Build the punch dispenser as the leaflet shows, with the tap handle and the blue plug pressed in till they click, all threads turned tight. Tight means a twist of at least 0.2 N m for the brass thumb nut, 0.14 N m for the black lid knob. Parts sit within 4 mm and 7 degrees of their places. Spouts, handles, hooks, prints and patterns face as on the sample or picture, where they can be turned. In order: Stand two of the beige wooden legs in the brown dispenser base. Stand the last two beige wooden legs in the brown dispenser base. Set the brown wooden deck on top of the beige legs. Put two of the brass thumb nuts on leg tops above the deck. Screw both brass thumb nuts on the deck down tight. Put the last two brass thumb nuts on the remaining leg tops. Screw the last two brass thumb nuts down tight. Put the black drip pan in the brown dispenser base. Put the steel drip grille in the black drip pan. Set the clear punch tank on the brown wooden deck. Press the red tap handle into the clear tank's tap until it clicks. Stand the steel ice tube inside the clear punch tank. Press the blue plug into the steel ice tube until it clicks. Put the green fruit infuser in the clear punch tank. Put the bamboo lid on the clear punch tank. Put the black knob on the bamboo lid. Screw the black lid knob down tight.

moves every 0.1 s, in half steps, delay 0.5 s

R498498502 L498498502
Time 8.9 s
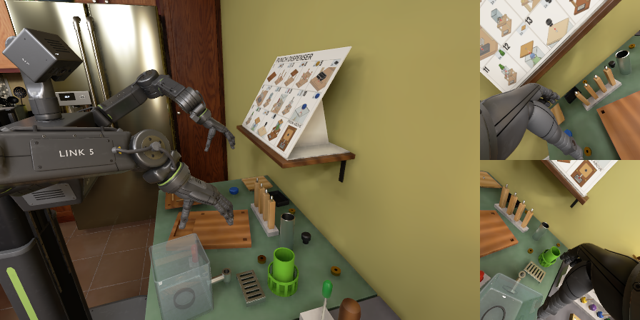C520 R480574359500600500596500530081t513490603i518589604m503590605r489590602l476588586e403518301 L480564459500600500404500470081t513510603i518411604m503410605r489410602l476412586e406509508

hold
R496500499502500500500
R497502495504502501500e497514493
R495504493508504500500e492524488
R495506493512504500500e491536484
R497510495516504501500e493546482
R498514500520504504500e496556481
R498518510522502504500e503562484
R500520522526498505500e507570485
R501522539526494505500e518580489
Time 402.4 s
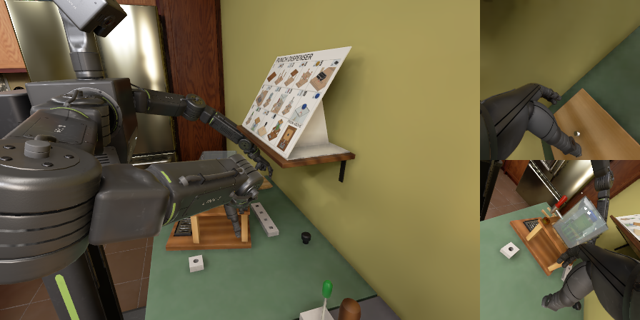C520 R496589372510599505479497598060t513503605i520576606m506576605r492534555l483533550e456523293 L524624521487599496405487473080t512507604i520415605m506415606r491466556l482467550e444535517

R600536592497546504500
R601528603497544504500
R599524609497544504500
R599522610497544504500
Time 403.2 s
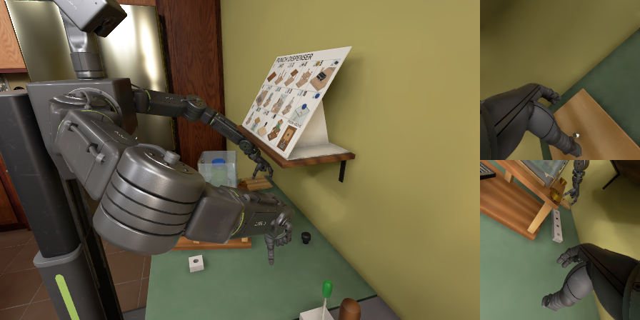C520 R523613380502600496530504595060t513503605i520576606m506576605r492534555l483533550e475530308 L524625521487599496405487471080t512507604i520415605m506415606r491466556l482467550e445536516

R575514586500534502500
R553508563500524500500
R527502538500514500500
R511498518
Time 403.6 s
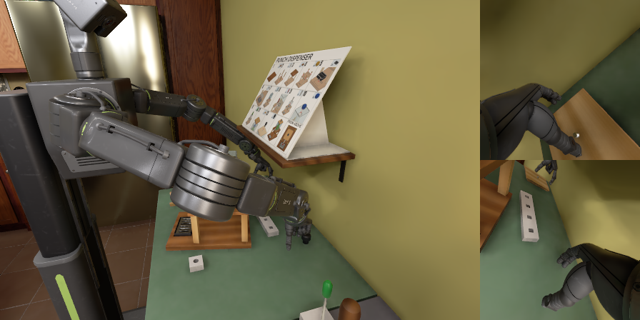C520 R540618397497600494552507585060t513503605i520576606m506576605r492534555l483533550e489534327 L524624521487599496405487471080t512507604i520415605m506415606r491466556l482467550e445536516

hold
hold
hold
hold
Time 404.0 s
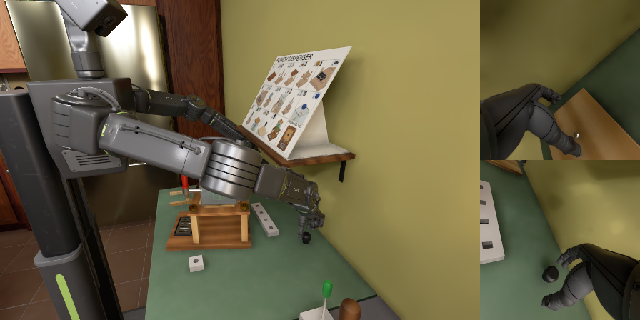C520 R552621410493600493566509574060t513503605i520576606m506576605r492534555l483533550e495539346 L524625521487599496405487471080t512507604i520415605m506415606r491466556l482467550e445536516

hold
R496496501
L496498499
hold
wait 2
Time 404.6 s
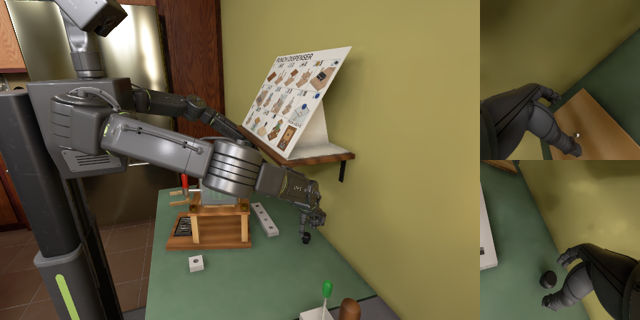C520 R553621411494600494568509573060t513503605i520576606m506576605r492534555l483533550e495539349 L524625521487599496405487471080t512507604i520415605m506415606r491466556l482467550e445536516

Rt500503500i500498500m500497500
Rt500502500i499500500m499499500
Rt500508500i499497500m499496500r500500499l500500499
Rt500502500i500497500m500498500r499500500l499500500
Rt500506500i500497500m500496500l500500499
Rt500499500i501499500m500499500r500500501l500500501
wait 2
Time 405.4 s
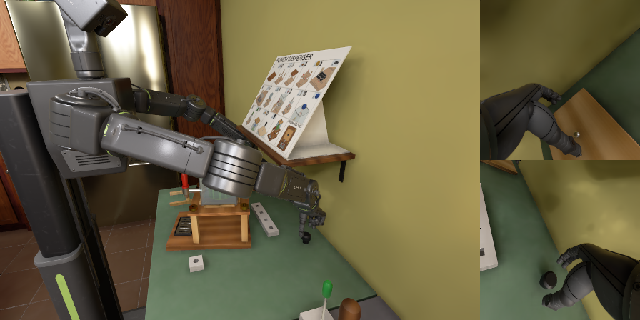C520 R553621411494600494568509573057t513504605i520575606m506574605r492534555l483533550e495539349 L524625521487599496405487471080t512507604i520415605m506415606r491466556l482467550e445536516

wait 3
R496510499t500503500i500496500m500497500 L496514497
R496522501498500498500t500505500i499498500m500498500r500500499l500500499 L497528495
R496532501t500501500r499500500 L497528495
R496534499t500503500i500499500m500498500r499500500
R496524499t500509499i500495499m500495499r500500499l500500499
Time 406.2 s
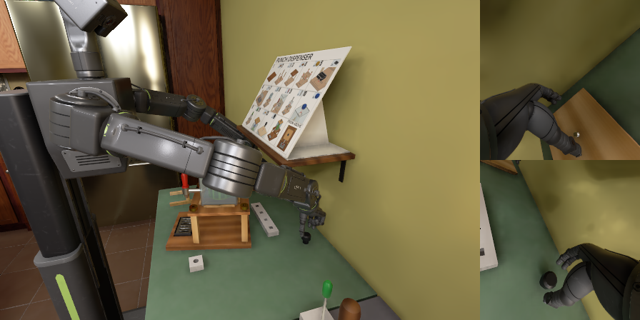C520 R553621411494600494568509573052t513507605i520572606m505571605r492534556l482533550e495539349 L524625521487599496405487471080t512507604i520415605m506415606r491466556l482467550e445536516

Rt500502500i500499500m500499500r501500500l500500501
Rt500498500
Rt500495500i500501500r500500501
hold
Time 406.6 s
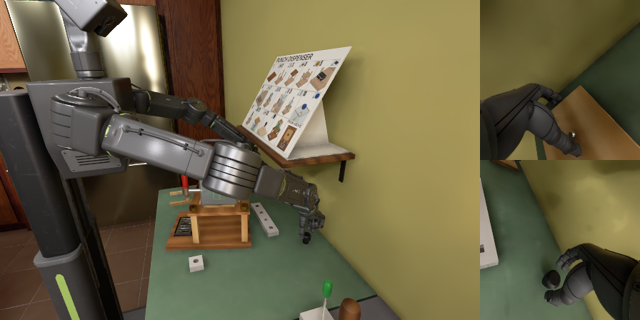C520 R553625412494600493568509573047t513510605i520570606m505569605r491534555l482533550e495541350 L524629521487599496405487471080t512507604i520415605m506415606r491466556l482467550e445539514

hold
Rt500505500i500495500m500495500 Lt500493501i500505500m500505500
Lt500487501i500511500m500510500
Rt500505500i500495500 Lt500487500i500511500m500511500
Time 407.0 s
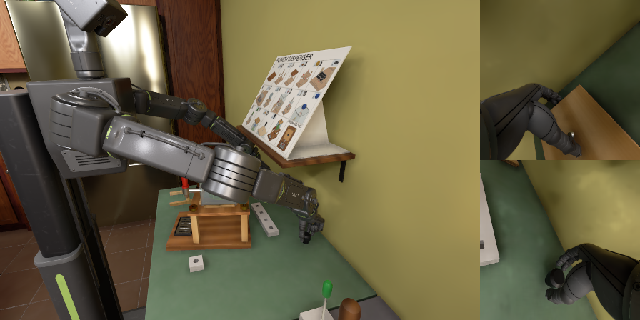C520 R553627412494600493568509573043t513512605i520568605m505568605r492534555l482533550e494543352 L524629521487599496405487471080t512507604i520415605m506415606r491466556l482467550e446539514

Rt500504500i500495500m500496500 Lt500490500i500509500m500510500
Rt500504500i500495500m500496500 Lt500499501i500499501m500499500r500500499
Rt500504500m500496500 Lt500490502i500502501m500502500r500500498l501499498
Rt500504500i500495500m500496500 Lt501481501i499506501m499505500
Rt500499500i501500500m500496500 Lm499507499r500500497
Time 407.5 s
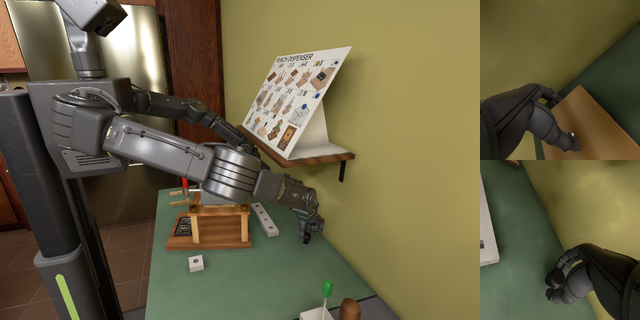C520 R553627412494600493568509573037t513514604i520564605m505564605r492534556l482533551e494543352 L524629521487599496405487471065t513499605i520422606m506421606r491466556l482467550e446539514

Rm500496500 Li499509500m500508499l500500498
Rt500505499i500498499m500499499 Lr500500498
Rt501514498i499494499m500497499r500500498l501500498 Lt500484499r500500498l500500498
Rt501514497 Lr500500498l500500498
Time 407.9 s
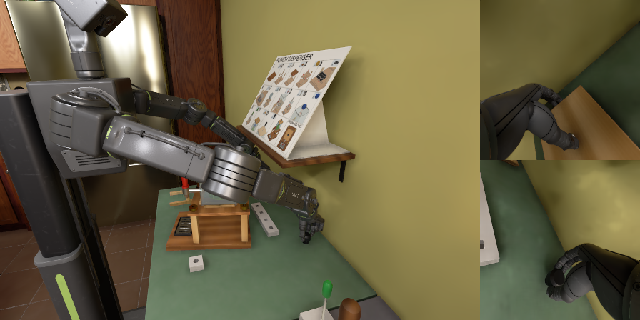C520 R553627412494600493568509573029t513518604i520559605m505560605r492534556l482533551e494543352 L524629521487599496405487471063t512498606i520422606m506422606r491466555l482467549e446539514

Rt500510498r500500497
Rt500511497i499493498m500495498l501500498 Lr500500498l500499498
Rt501512497i499492498m500493498r500500498l501500498
Rt501513497r500500498
